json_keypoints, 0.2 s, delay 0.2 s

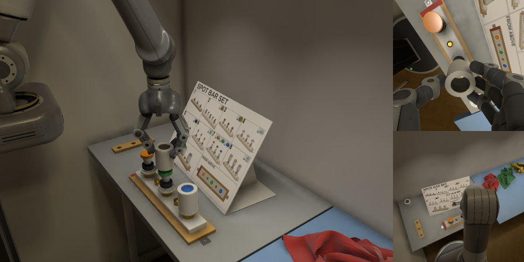R 402 -134 196, 0 0 -100, 89 -46 0, 48, tips 0 -34 176, 30 28 177, 0 38 179, -30 28 177. Camera 76 -922 664, 43 78 -45, 87 -49 -2
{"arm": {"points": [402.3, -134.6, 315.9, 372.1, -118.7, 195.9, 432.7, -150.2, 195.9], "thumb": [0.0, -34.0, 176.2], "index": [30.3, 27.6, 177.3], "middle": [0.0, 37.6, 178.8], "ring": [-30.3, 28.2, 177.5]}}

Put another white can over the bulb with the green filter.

{"arm": {"points": [399.6, -131.8, 312.8, 377.5, -121.0, 192.4, 424.7, -145.5, 193.3], "thumb": [0.0, -27.0, 174.2], "index": [30.3, 27.5, 177.4], "middle": [0.0, 23.6, 175.8], "ring": [-30.3, 27.2, 177.5]}}
